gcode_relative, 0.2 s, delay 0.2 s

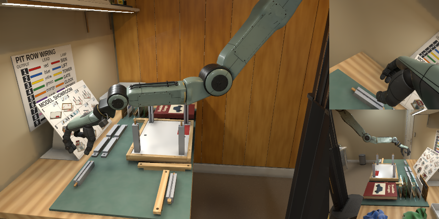R 805 209 133, 20 0 -98, 98 5 20, 36, tips 20 28 149, 31 83 150, 8 84 150, -13 48 79. Base. Camera 329 914 581, 19 -92 -36, -98 -19 -3

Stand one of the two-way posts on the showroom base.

G91 G1 X0.4 Y0.7 Z-19.8 A0.2 B0.0 C-0.3 S36.5
